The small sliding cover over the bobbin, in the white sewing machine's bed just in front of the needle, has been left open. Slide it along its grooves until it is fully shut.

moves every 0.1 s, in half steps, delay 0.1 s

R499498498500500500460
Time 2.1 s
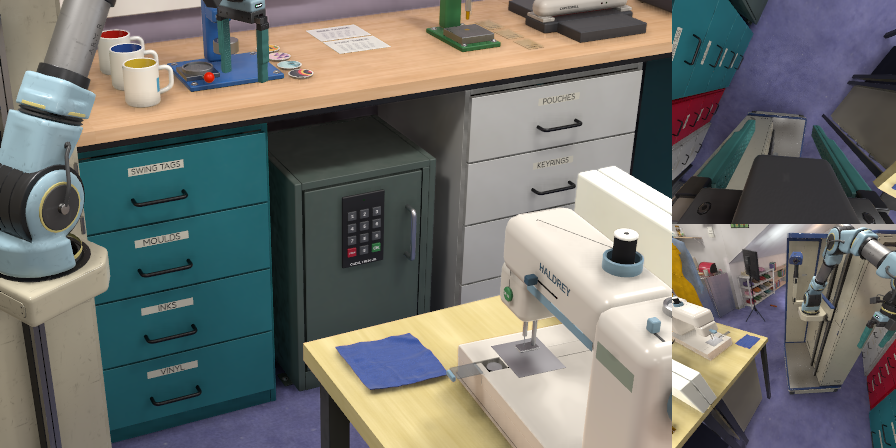C527 R458663727501600500578500437080e419580649

R505498486500500500460
R512498466500502500460
R520498441500504500460
R526498423500504500460
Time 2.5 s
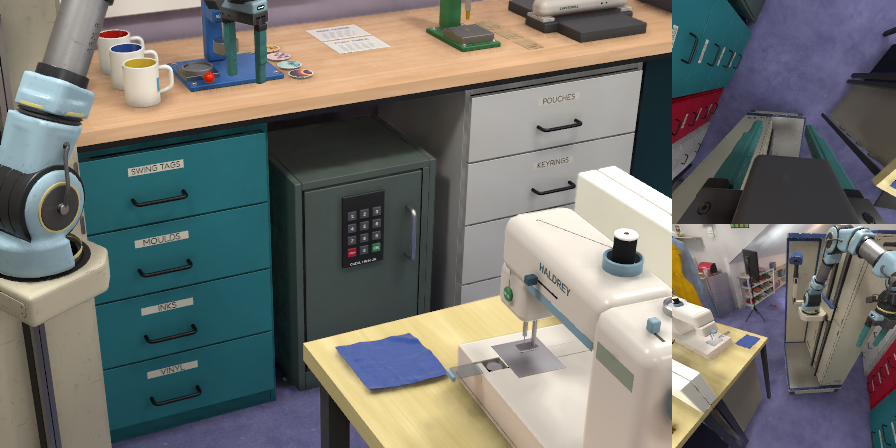C527 R460663720501600500577499436051e418578644

R531498411500506500460
R535498402500506500460
R536498398500508500467
R536498398500508500500
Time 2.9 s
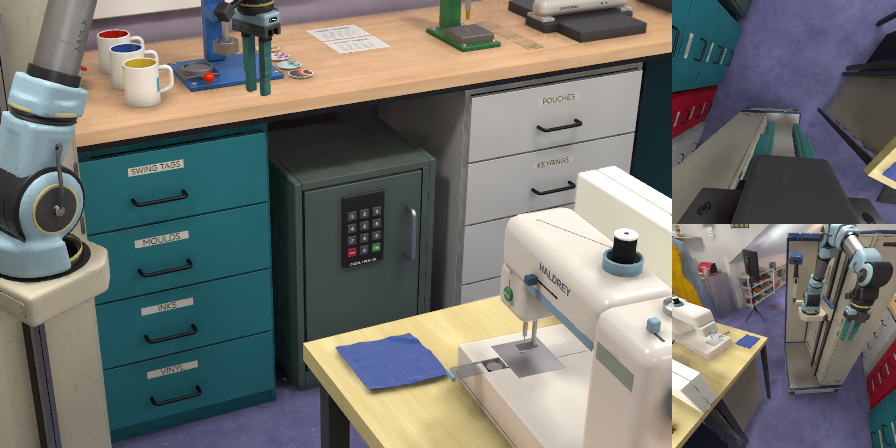C527 R468663700501600500574500432015e414573632

R536500398500508500500
R536500398500510500500
R534500400498510501500
R536502400498510501500
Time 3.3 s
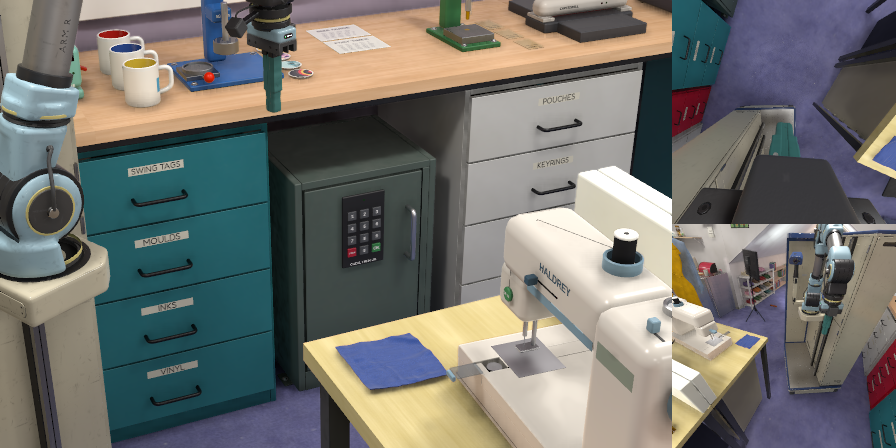C527 R475663678500600500569500427000e411570623

R536502398500510500500
R534502398500512500500
R534504398500512500500
R536504398498510499500
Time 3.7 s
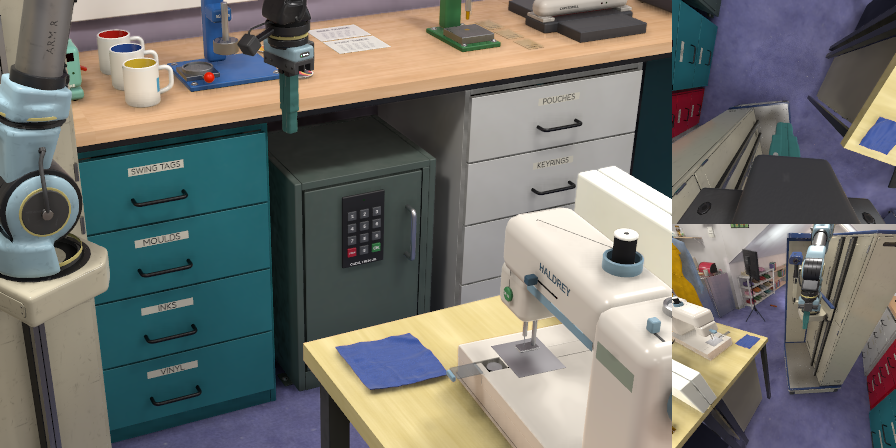C527 R483664656500600501562501422000e409569616

R536504398499510498500
R536506400501512498500
R536508398503512495500
R537510402502512493500
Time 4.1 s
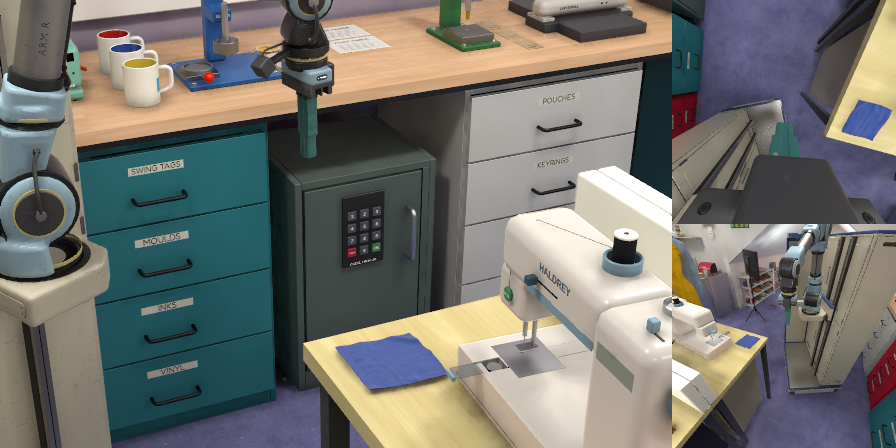C527 R490666633502600502556500417000e409568612

R538510401504512491500
R537512402506510490500
R536512400505510488500
R538514401507512486500
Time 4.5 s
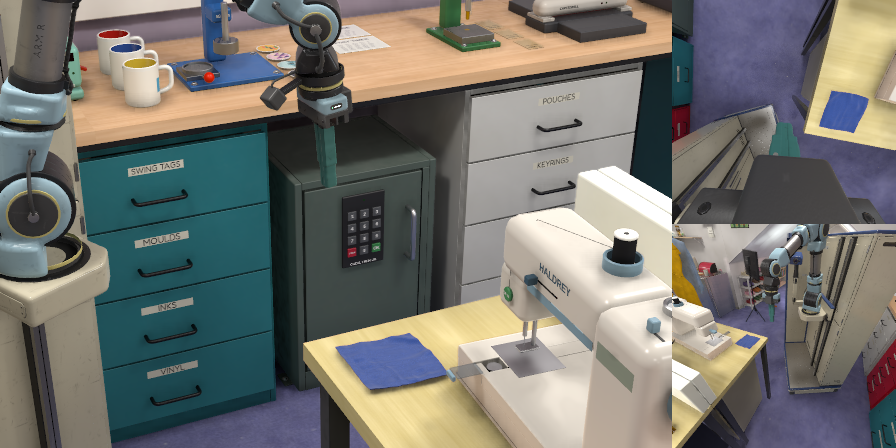C527 R498668612510599506549500413000e411569609

R539516403507512486500
R539518403507510486500
R539520403505508486500
R537524404505510486500
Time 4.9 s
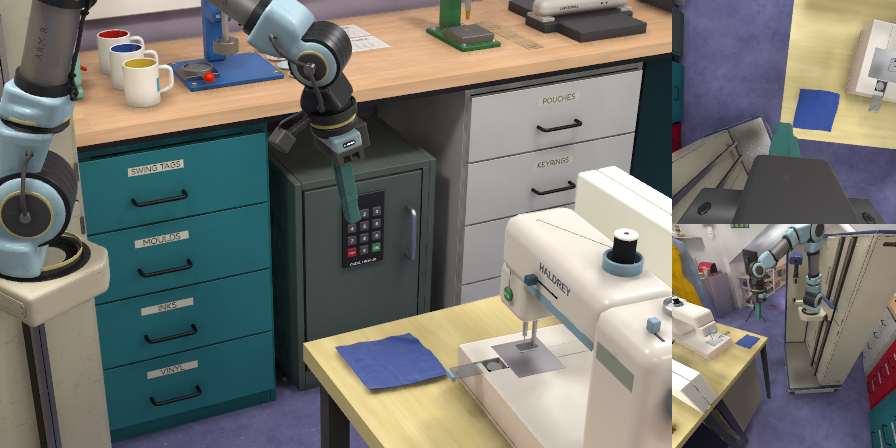C527 R507673590520597510542500409000e417570605

R538528406505510486500
R537530404505508486500
R535532410503506489500
R531534420502506493500
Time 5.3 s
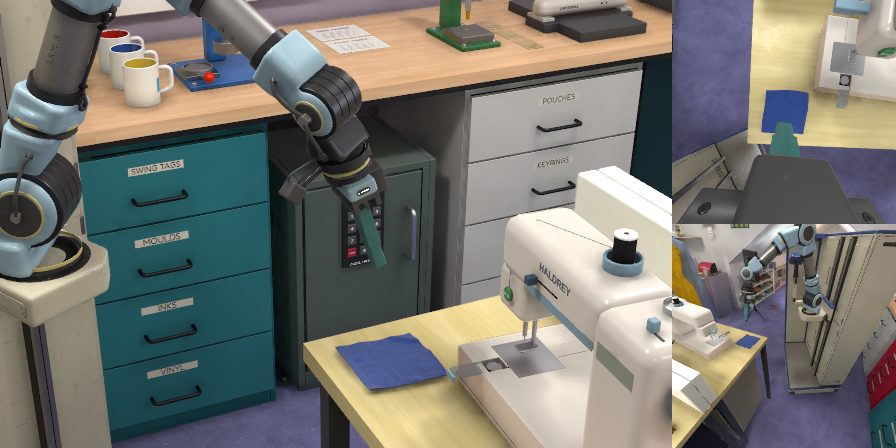C527 R516680568530595512536500407000e428574598

R528532433501506496500
R523530445e542522479
R516524459499502498500e531518486
R511516472499502498500
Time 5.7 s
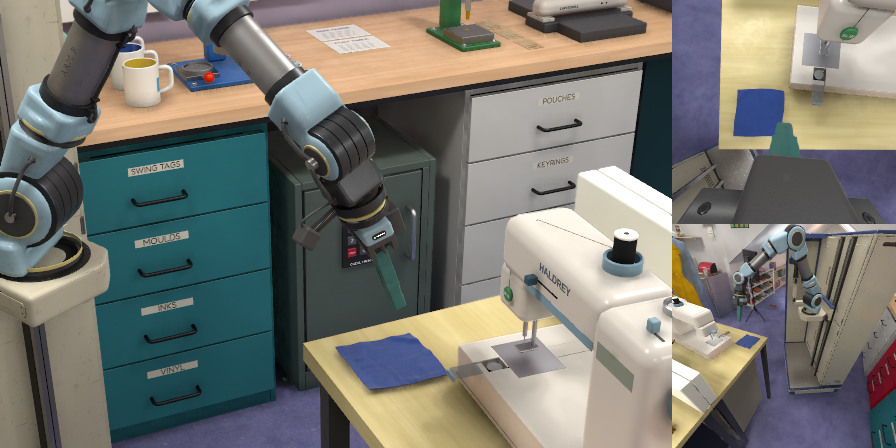C527 R520686558532594512534500406000e437579592

R506508484
hold
hold
R498498501
hold
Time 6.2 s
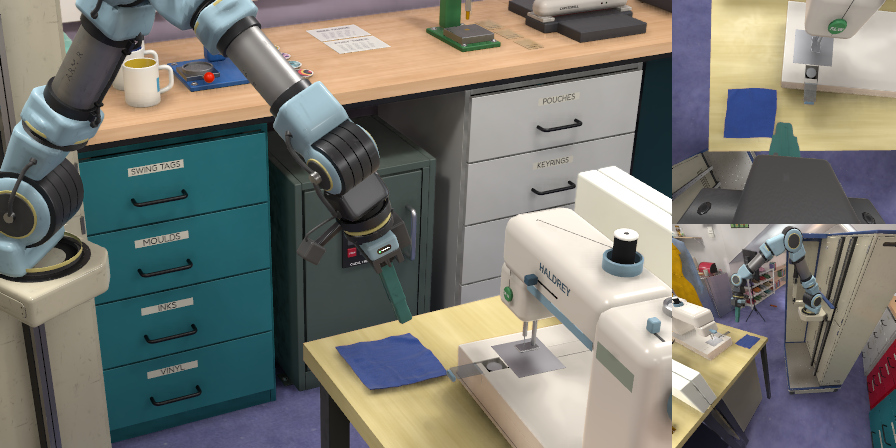C527 R521687555532594511533500406000e438580591

hold
R498496501
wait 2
R499502498
R502510491
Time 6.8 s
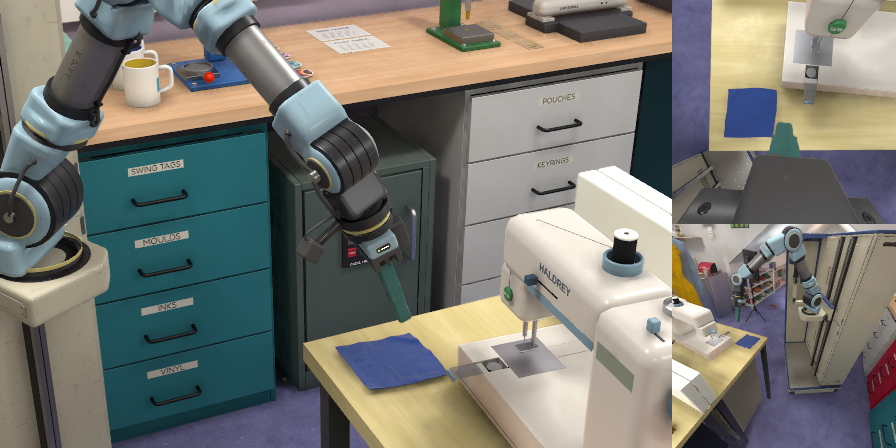C527 R521687555532594511533500406000e438580591

R506522484
R512538476
R517552471
R521556470
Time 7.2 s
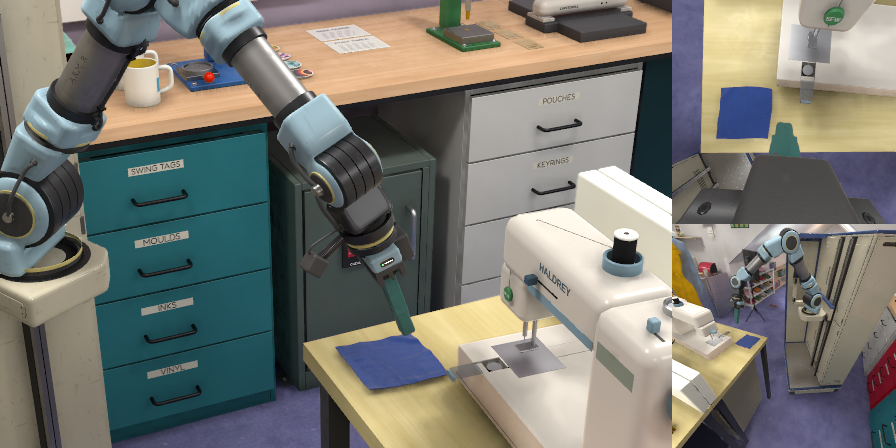C527 R523694551532594511533500406000e444584587

R525554475
R528546482
R530536490
R529522499
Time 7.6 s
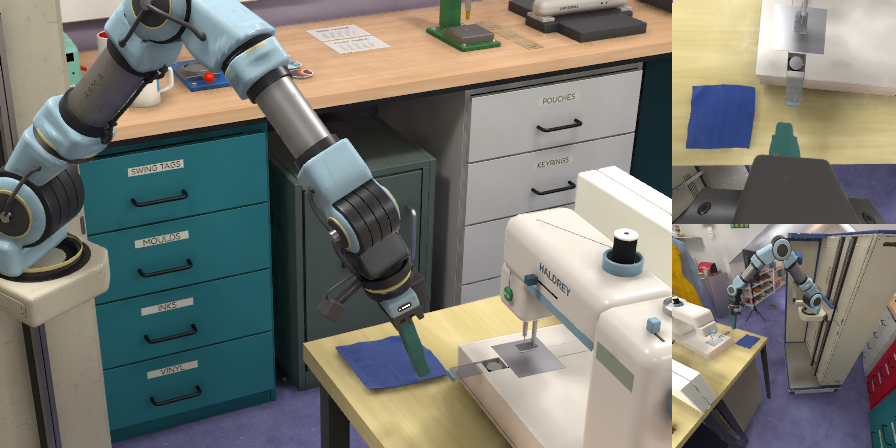C527 R529705547532594511533500406000e452592582

R526510504
R522502507
R518500508
R518498508
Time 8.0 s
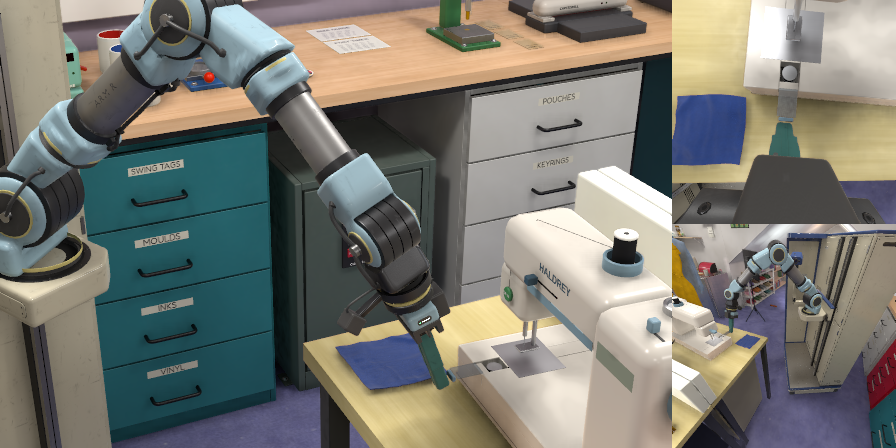C527 R534707547532594511533500406000e456595582

R526498512
R530498513
R533498514
R533498514
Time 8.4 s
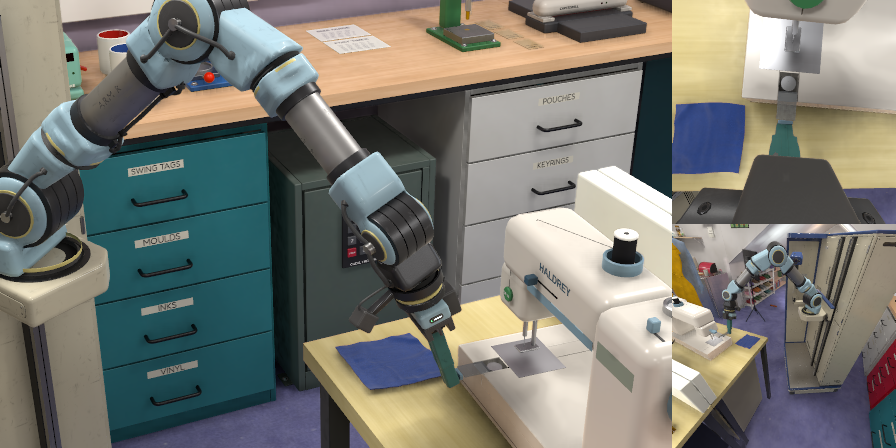C527 R538707548531594511533500406000e458597583

R530498513
R526498512501498498500
R523498510
R519498510
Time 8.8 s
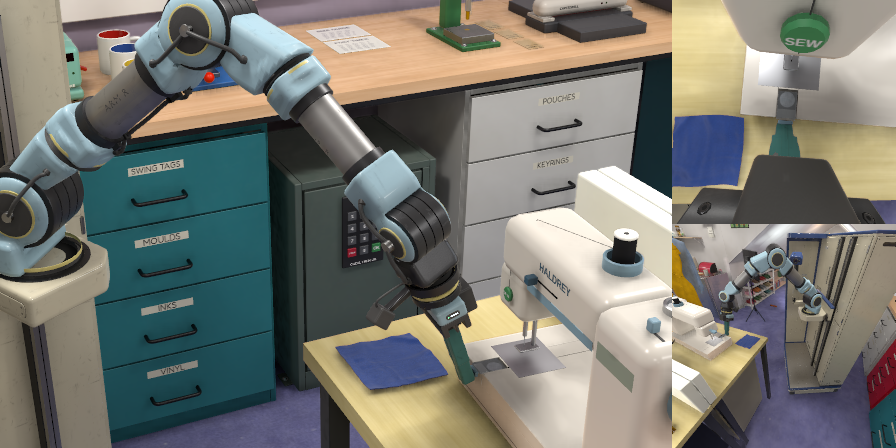C527 R543707550531594512534501406000e460599584

R521496511
hold
hold
R512496507
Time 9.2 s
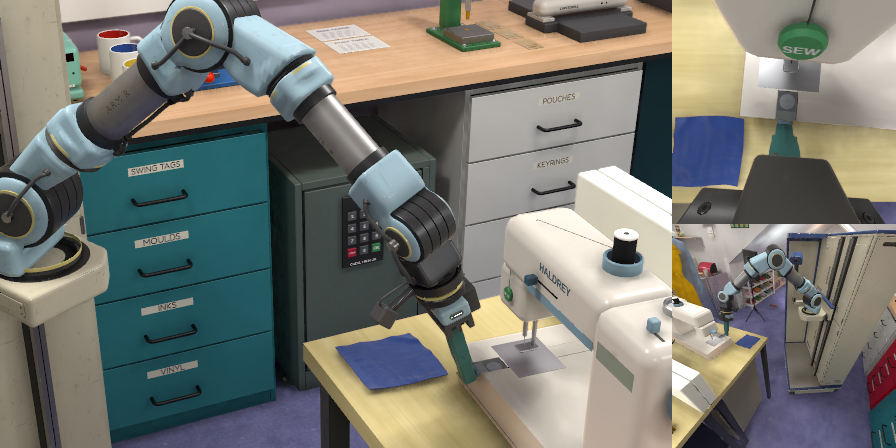C527 R543707550530595511533501406000e461599584

R501496502500500494540
R483492496500500494540
R464486489501500496540e477476498
R452476483500500500540e471472499
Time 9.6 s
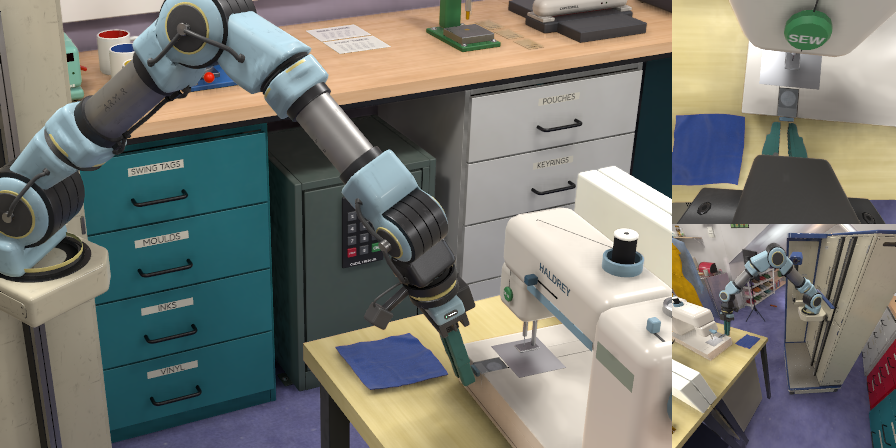C527 R539706549532594511533500406019e458596583

R455466485500500500540e465470499
R461452485500500500540e464468503
R470446489500500500540
R480450495500500500534
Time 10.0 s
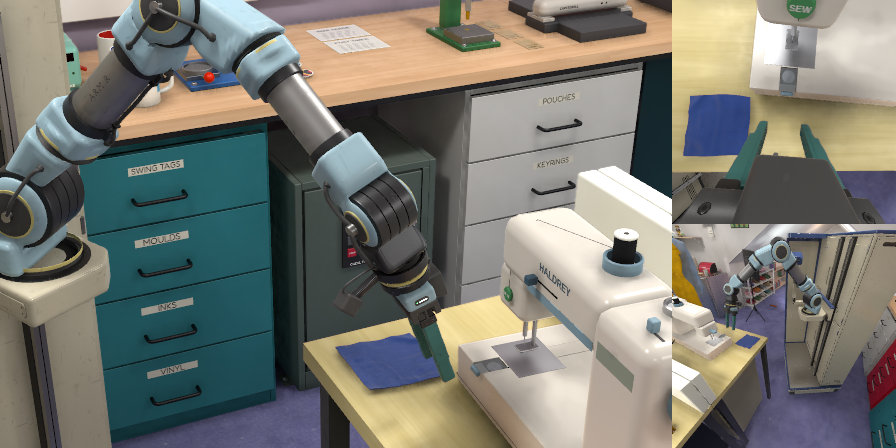C527 R531697546533594511533500406055e450589584

R486458495
R491468496
R493478498
R496488499
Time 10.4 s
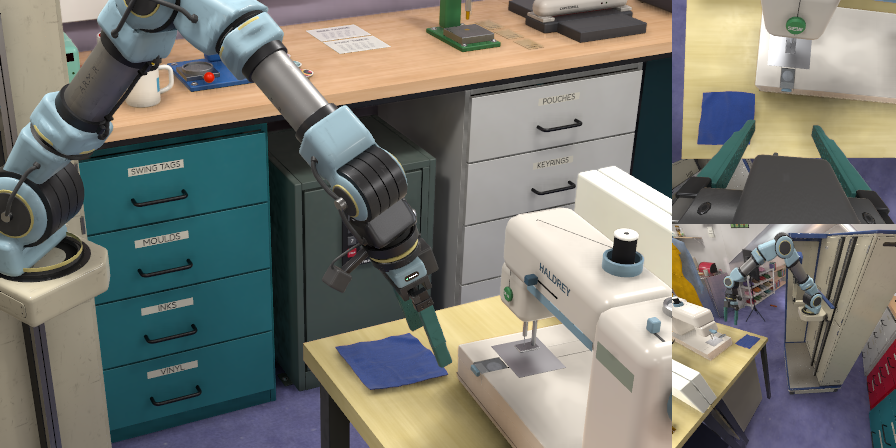C527 R528690545532594511533500406080e446586585

hold
hold
hold
hold
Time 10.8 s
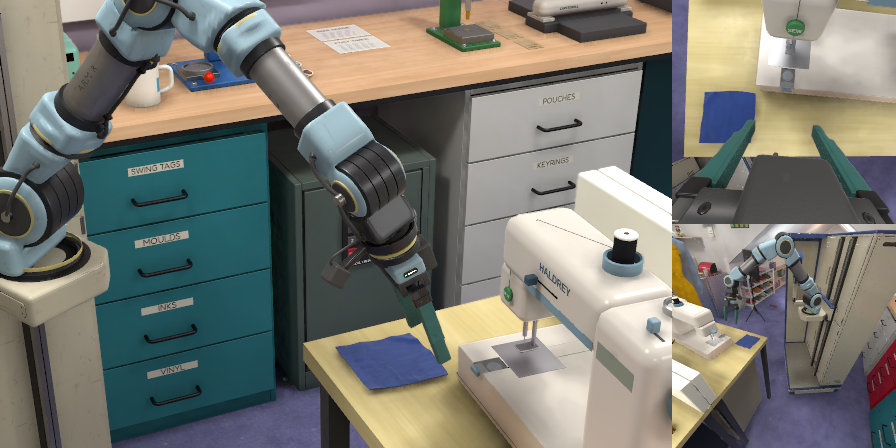C527 R528690545532594511533500406080e446586585

hold
hold
hold
hold
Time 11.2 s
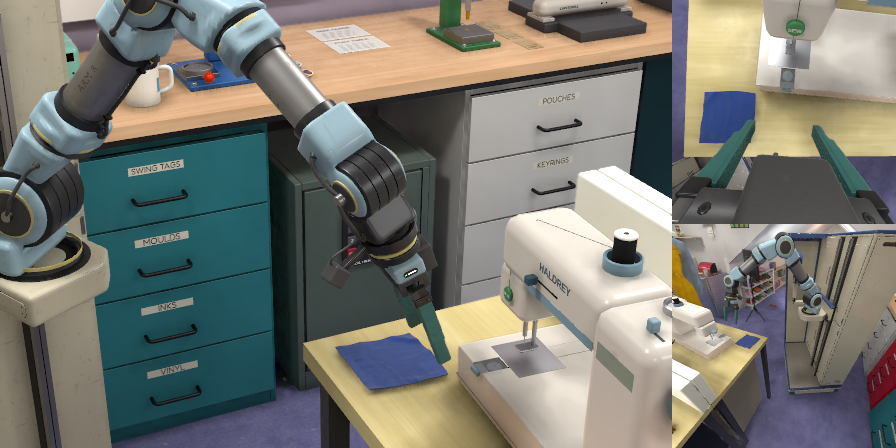C527 R528690545532594511533500406080e446586585

done
